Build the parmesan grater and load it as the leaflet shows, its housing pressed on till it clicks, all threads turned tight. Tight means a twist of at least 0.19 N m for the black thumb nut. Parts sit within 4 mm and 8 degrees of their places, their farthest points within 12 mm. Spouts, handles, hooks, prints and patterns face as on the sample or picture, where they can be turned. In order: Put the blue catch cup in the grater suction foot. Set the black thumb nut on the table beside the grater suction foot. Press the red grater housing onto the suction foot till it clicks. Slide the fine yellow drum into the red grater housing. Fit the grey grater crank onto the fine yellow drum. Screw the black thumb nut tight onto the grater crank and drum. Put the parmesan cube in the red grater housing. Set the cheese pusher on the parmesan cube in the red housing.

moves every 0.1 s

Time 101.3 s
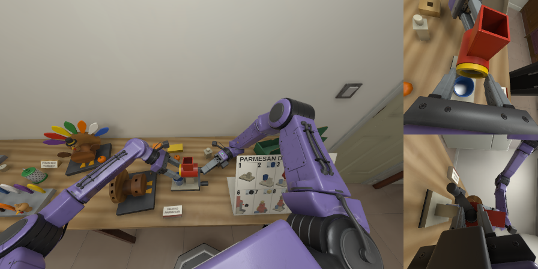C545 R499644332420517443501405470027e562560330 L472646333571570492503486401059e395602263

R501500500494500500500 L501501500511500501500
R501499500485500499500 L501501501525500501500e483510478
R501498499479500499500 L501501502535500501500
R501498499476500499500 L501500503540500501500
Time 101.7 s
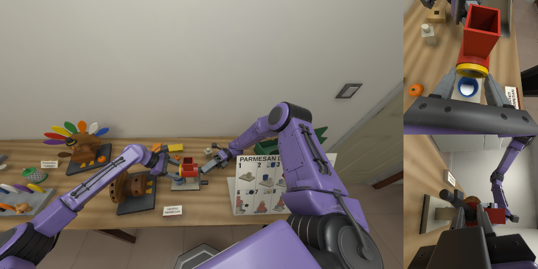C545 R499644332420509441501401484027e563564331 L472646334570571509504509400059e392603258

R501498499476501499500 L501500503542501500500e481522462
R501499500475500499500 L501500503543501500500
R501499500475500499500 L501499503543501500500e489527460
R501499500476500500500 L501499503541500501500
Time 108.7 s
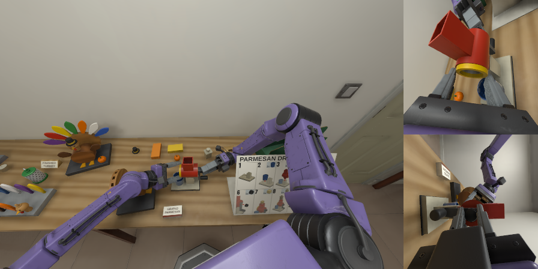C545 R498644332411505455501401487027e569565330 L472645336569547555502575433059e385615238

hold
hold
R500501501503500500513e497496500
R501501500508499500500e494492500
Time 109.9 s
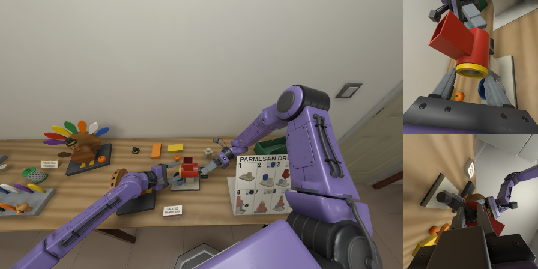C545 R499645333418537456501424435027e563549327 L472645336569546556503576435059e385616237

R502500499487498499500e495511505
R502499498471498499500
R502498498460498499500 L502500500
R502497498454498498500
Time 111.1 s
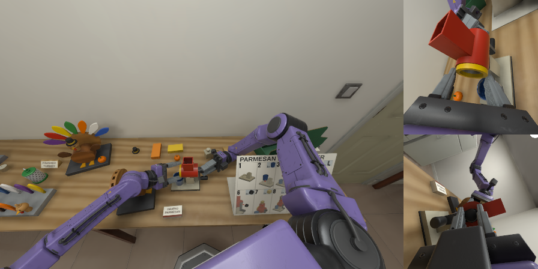C545 R499643332419491441500401515027e566575331 L472645336569548554502573432059e385615238

hold
hold
R501500500498500500512
R501500500500500500500e496500501
R506500504
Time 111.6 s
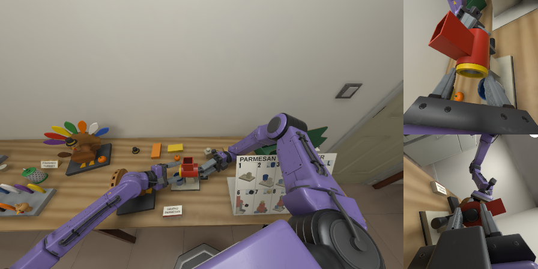C545 R499644332419491441500401515039e566575331 L472645336569546555502575434059e385616237

R511501508 L502500500502500500500
R518502513 L502500500504500500500
R522503515 L502500500507500500500
R521502515 L502500501510500500500
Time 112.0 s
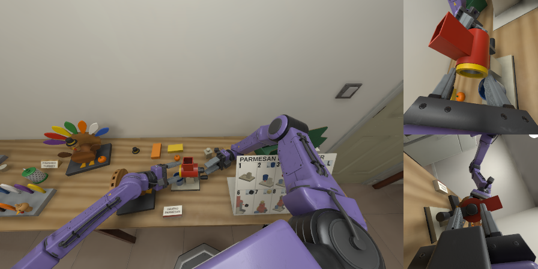C545 R503644335419491441500401515039e568576331 L472645336569545556502577436059e385616237

R518502513 L502500501510500500500
R512501508
L502501500505500500500
hold
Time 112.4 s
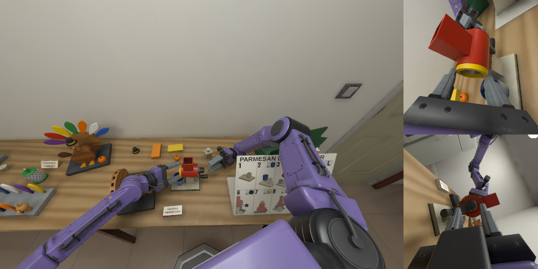C545 R508645339419491441500401515039e570578331 L472645336569540560502582442059e385617235

L502501500
hold
hold
R512494501504500497500 L502501500501500500521
R523487503508500494500
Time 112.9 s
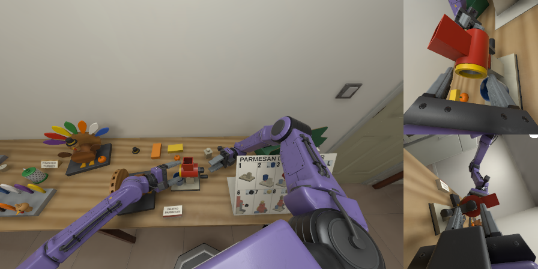C545 R509644339419493441498401514039e570577330 L472645335569540560502582443080e385617235

R537474506512500491500e520452491
R545464508515500489500e524441485
R550456509516500489500e525437479
R552452510516499488515 L497498499
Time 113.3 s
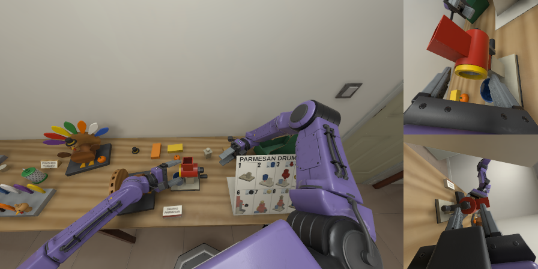C545 R522633341419512442487401498039e577560327 L472645336569539560502582443080e385617235

R553450510516498488500 L492495494
R554449511515498488500 L486491488
R555449510515498488500 L479487482e484488478
R555449509516498488500 L474481477e481483473
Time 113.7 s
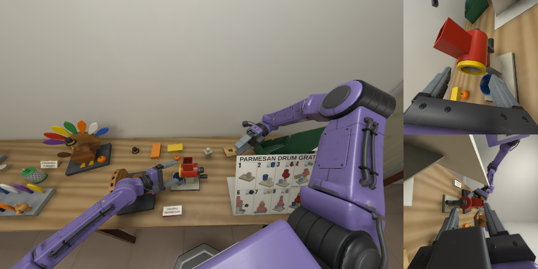C545 R539617345423532445474405481054e583543317 L468642332569539560502582443080e382615231

R556450508516497487500e501455467 L471472474e479477469
R557451507516497487500e486456473 L470465473e478472469
R559451507516496486500e473459478 L474464477e481472472
R559452506516496486500e465464482 L479469482e485477478
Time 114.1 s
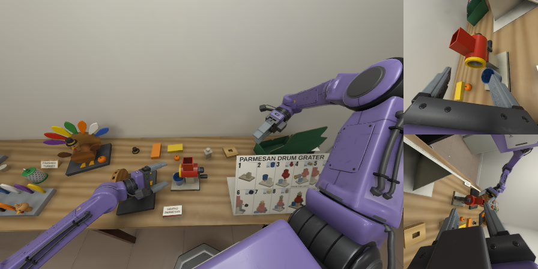C545 R557602348430552450462415464054e582529308 L459632324569539561502583444080e375608222

R561452505517495485500e466470484 L487479488
R562453503517495485500e468476486
R564455501518494484500e477480486
R566458499518494483500e480484488
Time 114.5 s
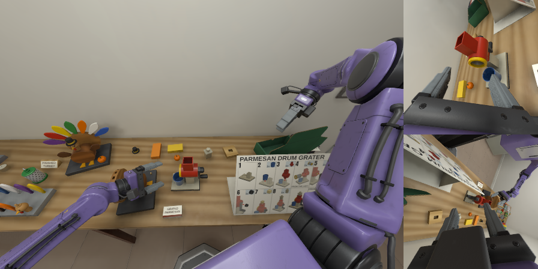C545 R576588349442571459452430447054e572520303 L456628322569539560502583444080e373604218

R568461497518493482500e483487490
R570464494518493482500e487490491
R572469490518493481500
R574474487518492480500e490493493
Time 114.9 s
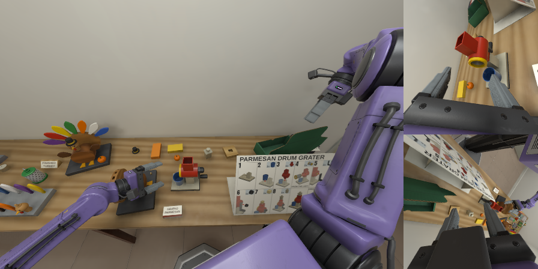C545 R598578347459587472444452432054e568516299 L456628322569539560502583444080e373604218

R576483482518492479500e488495497
R576491478517491479500e489496498
R574502473516492480500e492496497
R572512469515492480500
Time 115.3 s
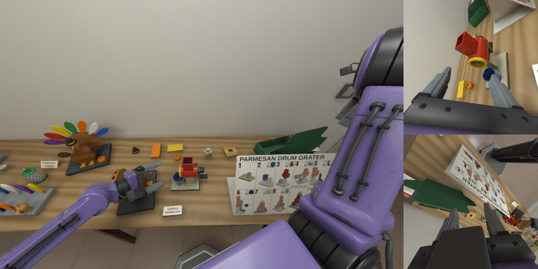C545 R619575342477596485443474422054e566515297 L456628322569539560502583444080e373604218

R567524466513493482500
R561534464511494484500e501502503
R554543464508495487500e504508511
R548550465505496490500
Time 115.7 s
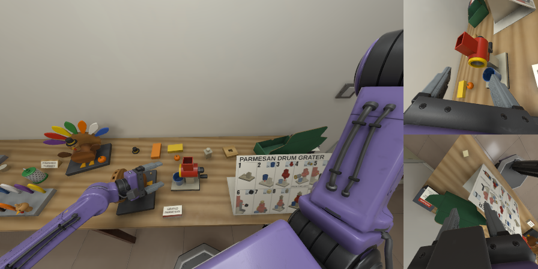C545 R638584331493600497445494416054e567515298 L456628322569539560502583444080e373604218

R541556466503497493500
R536561467
R531564469
R527567471500500498500
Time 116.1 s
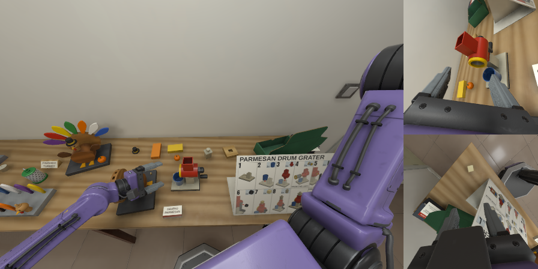C545 R650602321499600500447499415054e575519300 L456628322569539560502583444080e373604218

R523569474
R520571477e535527510
R518573480
R517574483
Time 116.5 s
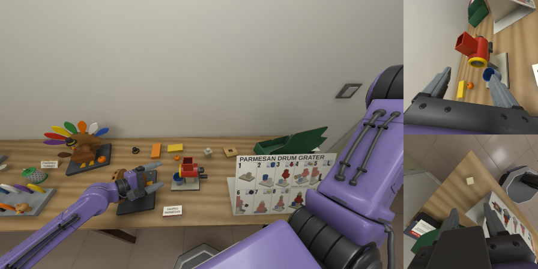C545 R658627313499600500447500415054e586527302 L456628322569539560502583444080e373604218

R515575486
R514573488
R510565492
R507552495
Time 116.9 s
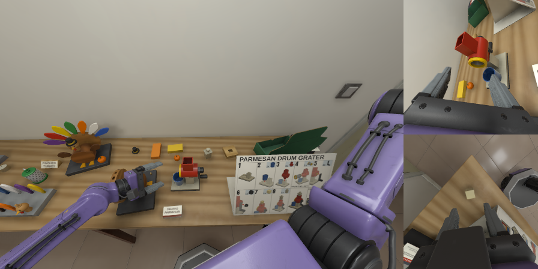C545 R662649309499600500447499415054e597538303 L456629322569539560502583444080e373604218

R504534498
hold
hold
R500502500
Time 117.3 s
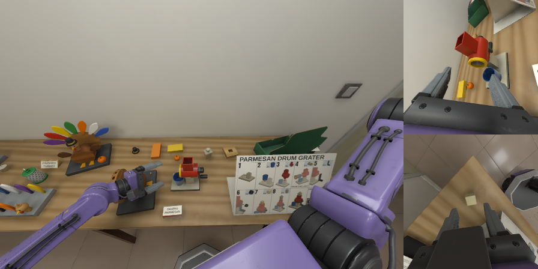C545 R662655309500600500447500415054e601543303 L456629322569539560502583444080e373604218

hold
hold
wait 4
R499511500
R499522499
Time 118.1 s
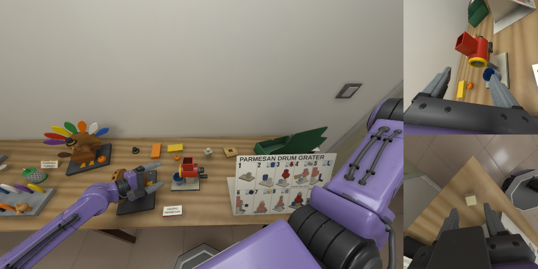C545 R662656309500600500447500415054e601543304 L456629322569539560502583444080e373604218

R499530499
R500532499
R500528500
R499523499
